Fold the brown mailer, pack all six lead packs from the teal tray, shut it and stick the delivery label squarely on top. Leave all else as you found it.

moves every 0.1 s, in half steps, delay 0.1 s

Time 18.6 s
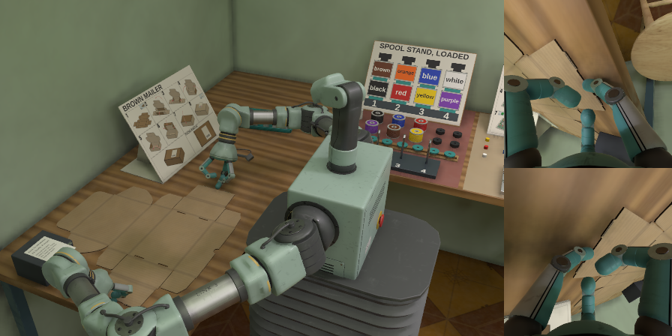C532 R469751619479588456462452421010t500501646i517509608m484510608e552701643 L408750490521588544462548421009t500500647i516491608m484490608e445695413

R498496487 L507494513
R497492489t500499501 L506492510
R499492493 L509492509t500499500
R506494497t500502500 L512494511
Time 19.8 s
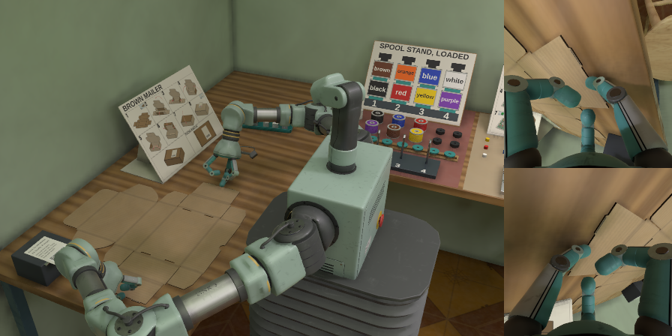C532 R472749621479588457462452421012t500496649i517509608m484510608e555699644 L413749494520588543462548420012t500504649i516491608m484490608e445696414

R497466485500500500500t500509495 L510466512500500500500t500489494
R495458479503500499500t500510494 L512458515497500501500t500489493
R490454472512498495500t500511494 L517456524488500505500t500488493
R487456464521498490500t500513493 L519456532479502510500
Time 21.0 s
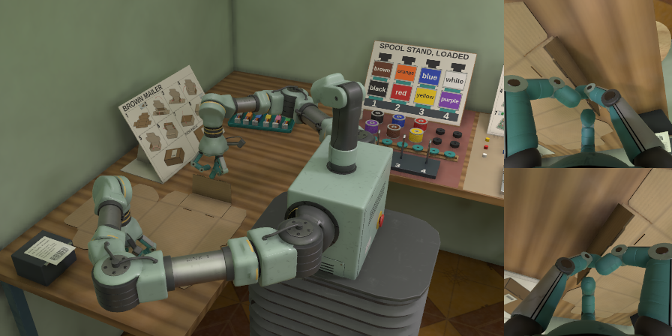C532 R466734609498600495457495410019t500514637i517509608m484510608e532683639 L419734507502600505457506410017t500488638i516491608m484490608e435679436

R515498523494500503500t500489508 L492504476506500497500t500507505
R524504541482500509500t500489507 L485508456515500492500t500505504
R528508555476500512500t500491505 L478512443524500488500t500506505
R531508561470500514500t500496502 L474512437528500485500t500508505
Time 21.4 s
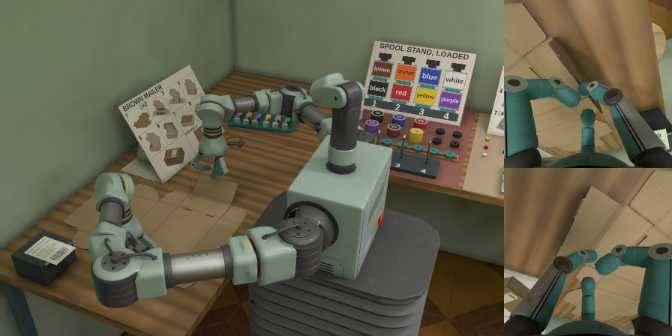C532 R467734611497600495457495410012t500504645i517509608m484510608e534683640 L418733505502600505458506410014t500493642i516491608m484490608e435679434

R515496557470500514500 L465498450530500486500
R486478545473500513500 L456480481527500487500t500503501
R452468527477500513500 L450470519523500490500
R429472511478500511500 L447472547522500491500
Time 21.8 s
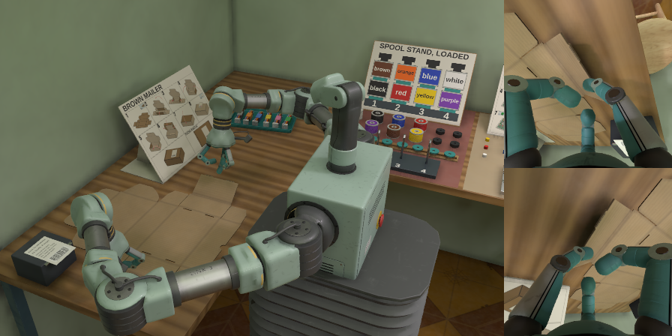C532 R470734620490597479458476412010t500500646i517509608m484510608e545687644 L413734497510597521459523412009t500500647i516491608m484490608e439683423

R411484497478500511500 L446484569523500490500
R401496487476500512500 L447496585526500489500
R398504479476500512500 L450504591526500489500
R407510479478500511500 L458510586522500491500
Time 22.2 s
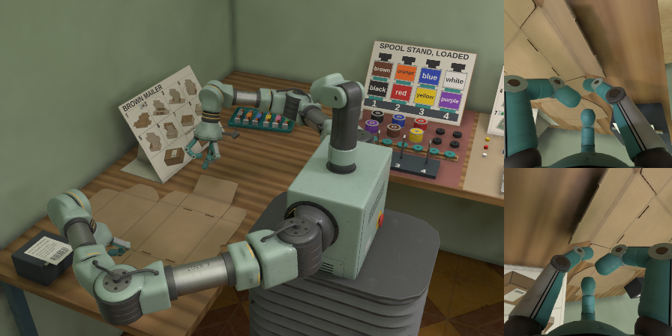C532 R456731620484593466460463416010t500500646i517509608m484510608e536687641 L404731508517593534460537416009t500500647i516491608m484490608e436684431

R426520482484500510500 L469522568517498493500
R448534487 L480534548
R472552490 L490552528
R486566493 L496564516
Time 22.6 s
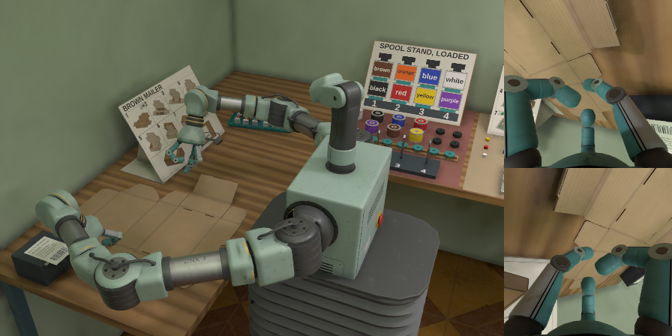C532 R442734617480588456463452421010t500500646i517509608m484510608e524691635 L397734521521588543463548421009t500500647i516491608m484490608e433688443

R496560495 L502560505
R501538498 L502538501
R503514499
hold
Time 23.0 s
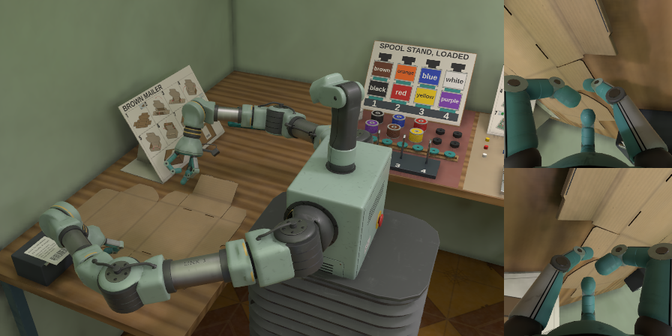C532 R440744616479587456463451421010t500500646i517509608m484510608e523696633 L396744523521587544463549421009t500500647i516491608m484490608e434694446

hold
hold
R501516498 L502516501
R499532497 L502532501
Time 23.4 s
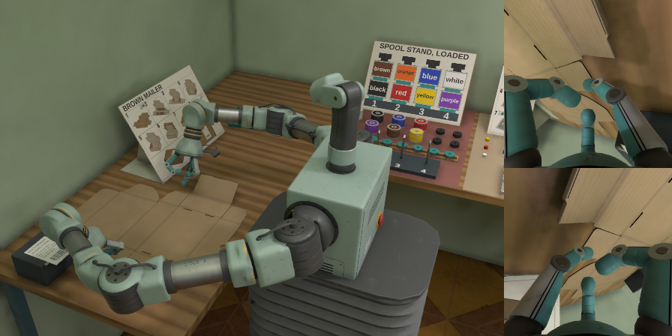C532 R440744616479587456463451421010t500500646i517509608m484510608e523696633 L396744523521587544463549421009t500500647i516491608m484490608e434694446

R499538497 L503540504
R498530495 L503530504
R497514492 L505514507
R496502487 L508502511
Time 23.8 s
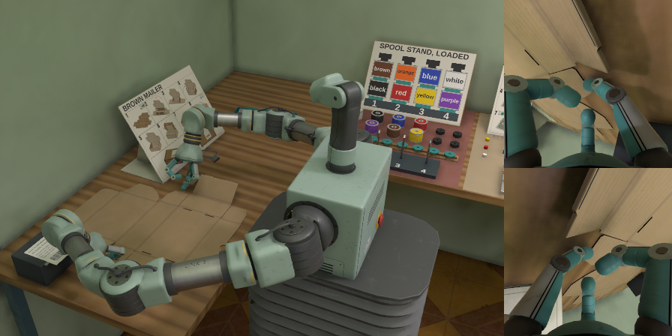C532 R440750616479587456463451421010t500500646i517509608m484510608e522699632 L396750523521587544463549421009t500500647i516491608m484490608e434697447

R496496482 L511496514
R494494481 L511494517
R497490485 L510490512
R498484487 L509484509t500499500
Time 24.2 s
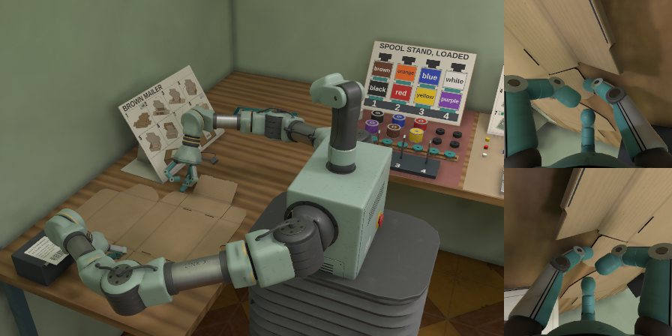C532 R439750614479588457463452421010t500499647i517509608m484510608e522700631 L397750525520587544463548421010t500501647i516491608m484490608e434697448

R498476487 L509476509t500497499
R498468487500500500500t500504498 L508468511500502500500t500495498
R497460485503500499500t500506497 L509460514497502501500t500493497
R495456479506500497500 L513456518494502503500t500492496
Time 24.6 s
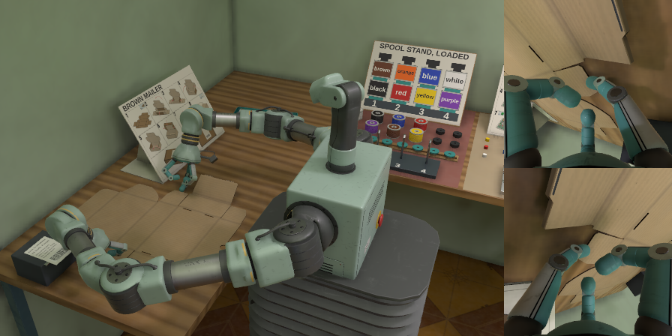C532 R438748614479588457462452421013t500495649i517509608m484510608e521698631 L397748526520588544463548420013t500505649i516491608m484490608e434696448

R491454470516498490500t500508496 L517454527482502509500t500491495
R486454461527498487500t500509496 L520454535473500513500t500490495
R482456452539498482500t500510495 L524456544462500516500t500489494
R478462446544500480500 L528462551456500520500t500488494
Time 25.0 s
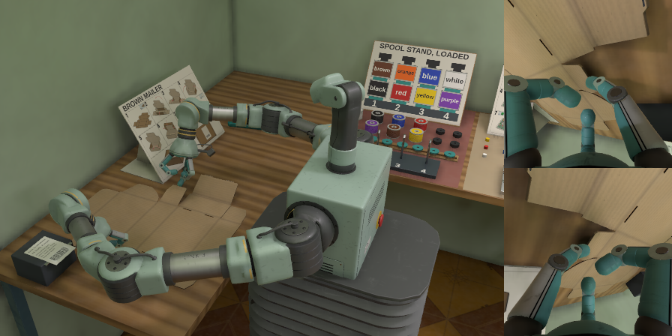C532 R437741611483592464461460417013t500495649i517509608m484510608e518692630 L398740528517592536461540417012t500505649i516491608m484490608e433689451

R477470441545500478500t500511495 L531470557453502521500t500490494
R475480440543500477500t500508496 L530480556456502520500
R478490446534500482500 L527488548464502517500t500498499
R484494458525500486500t500501500 L522492536473500513500t500502502
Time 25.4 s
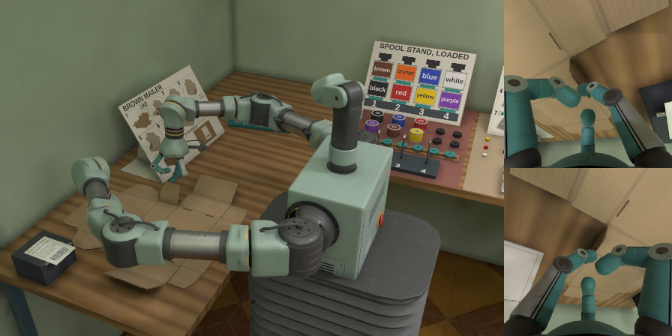C532 R434734604493599488458487410015t500508642i517509608m484510608e507681622 L402734536506599512458513410015t500491640i516491608m484490608e432678466

R495498479 L512496515t500503503
R505500503503500499500t500496503 L501498494497500501500t500504504
R519502532488500505500t500495504 L487502464513500493500t500505504
R531506554476500512500t500493505 L476506442527500487500t500506504
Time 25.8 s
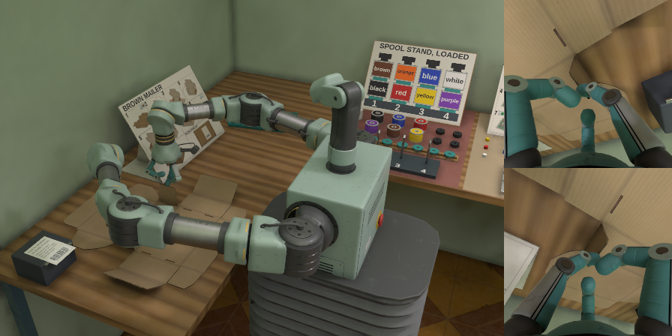C532 R432733600499600499457499410017t500511640i517509608m484510608e501677616 L404733539500600501458501409016t500490641i516491608m484490608e434674474

R537512571462500516500t500493505 L469512425537500481500t500507505
R542518576455500522500t500493504 L466518422544500480500t500508505
R537528569452500523500t500494503 L472526429547500479500t500505502
R531536554455500522500t500497501 L478536443545500478500t500502500
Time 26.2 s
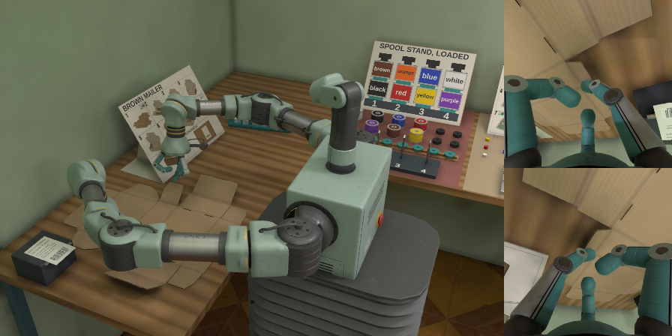C532 R436735609491598481458479412011t500503646i517509608m484510608e512683627 L399735530509598519458521411010t500498647i516491608m484490608e432680459

R519540532463500519500 L487540464539500482500
R508534515472500515500 L493536483530500486500
R503522504482500509500 L500522496
R501508498491500504500
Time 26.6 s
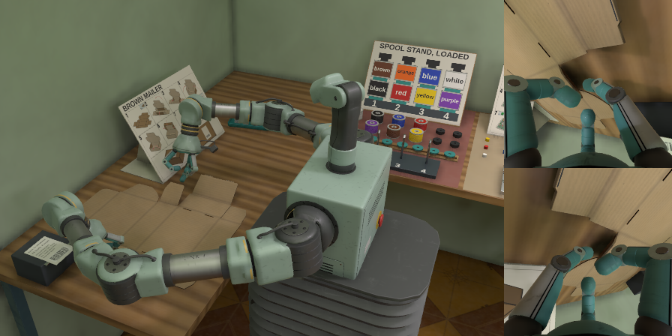C532 R440741616481590460462455419009t500500647i517509608m484510608e522693633 L396741523520589540462545419009t500500647i516491608m484490608e433691447

L503500499503500499500
hold
R503498499
R503498499
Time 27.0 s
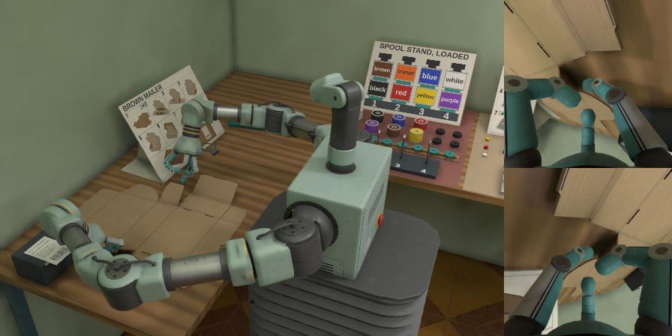C532 R439742616479587456463451421009t500500647i517509608m484510608e522695633 L396742523521588544463548421009t500500647i516491608m484490608e433692447

hold
R502500496 L504498502
R495506484 L510506512
R488512471 L514512525
R483510459 L520510535
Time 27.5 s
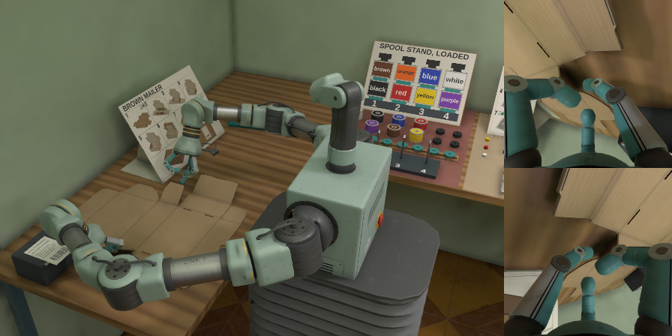C532 R439743616479587456463452421009t500500647i517509608m484510608e522695632 L397743524521588544463548421009t500500647i516491608m484490608e433693447

R482500457 L522500541
R483484459 L521484538
R486472461 L520472535
R486466461 L520466535
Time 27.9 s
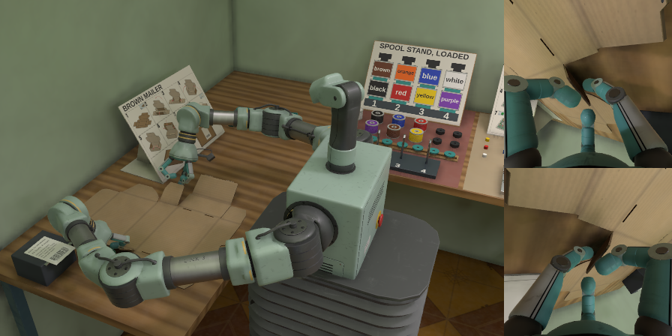C532 R436744609479587456463452421009t500500647i517509608m484510608e519696630 L399744530521588543463548421009t500500647i516491608m484490608e433694450

R485468459 L523468539
R481476454 L524476544
R478482450 L524482549
R477490445 L527492552t500499500
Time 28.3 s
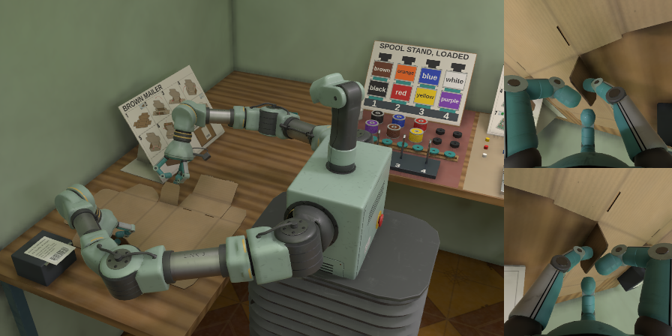C532 R433739603479588456463452421010t500500647i517509608m484510608e516694629 L403739536521588543463548421010t500501647i516491608m484490608e433692454

R477498445 L529498553
R477510445t500501499 L528510551
R479518449 L527518548
R482528452 L524528544
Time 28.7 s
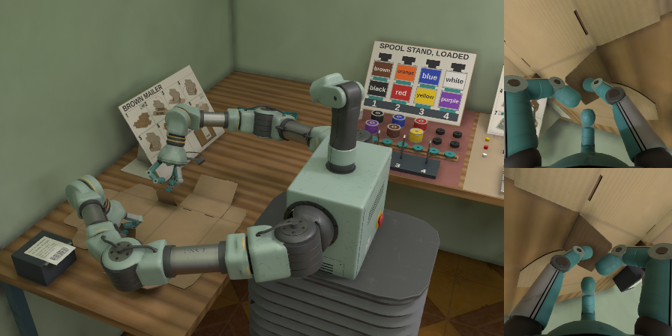C532 R429739594479588456463452421010t500499647i517509608m484510608e511695625 L406739545521588543463548421010t500501647i516491608m484490608e433692460

R484534458t500501499 L522534541
R488540467 L517540532t500499499
R491542475 L515542523
R495532484 L509532514
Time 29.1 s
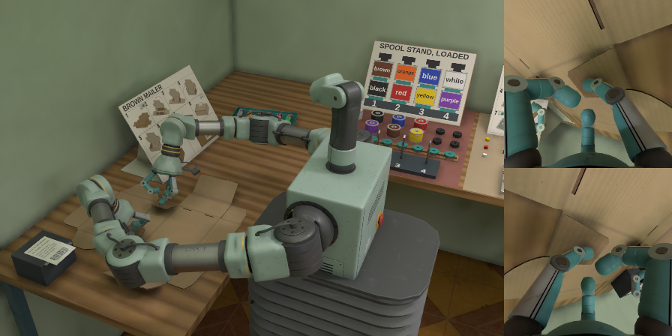C532 R426744587479588456463452421010t500501646i517509608m484510608e508698621 L410744552521588543463548421009t500500647i516491608m484490608e433695465

R498520490t500500501 L507520508
R502504496 L504504502
R503492499t500498502 L502492496t500502502
R507474508t500496503 L498472490t500503502
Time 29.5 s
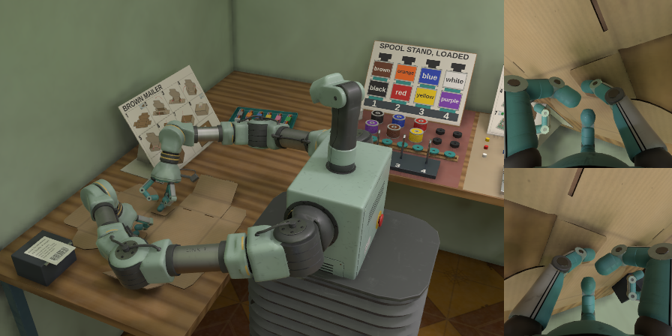C532 R425749585479587456463452421012t500503645i517509608m484510608e507701619 L411749554521588544463548421011t500497645i516491608m484490608e434698467

R511454517 L492454480
R517440529t500497502 L489440469t500503501
R522440536t500498501 L486440461t500502501
R524444544 L482444452
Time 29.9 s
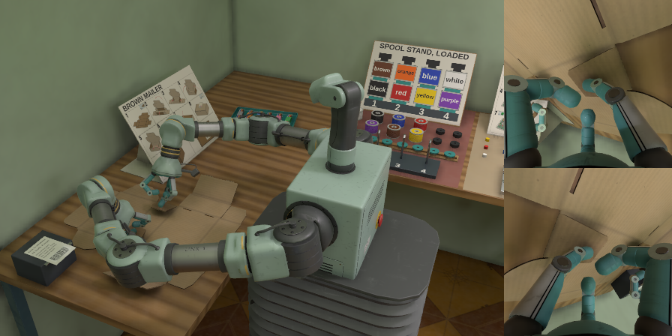C532 R426743587479588456463452421009t500500647i517509608m484510608e508697621 L409743552521588544463548421009t500500647i516491608m484490608e433695465

R525446547t500500499 L478446450t500499500
R521440538t500501499 L483440459
R520436522 L498436470
R552446500 L533446458e501490455
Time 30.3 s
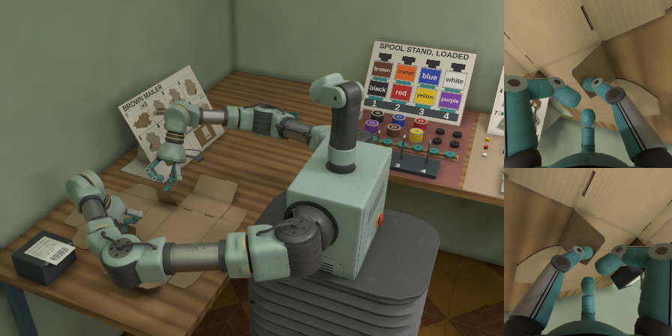C532 R429734595479587456463452421010t500499647i517509608m484510608e512692626 L406734544521588544463548421009t500500647i516491608m484490608e432689459

R593466485e567508548 L571466438e506506415
R635484478e602528564 L601484410e513524379
R656496477 L615494395
R664506484 L616504385
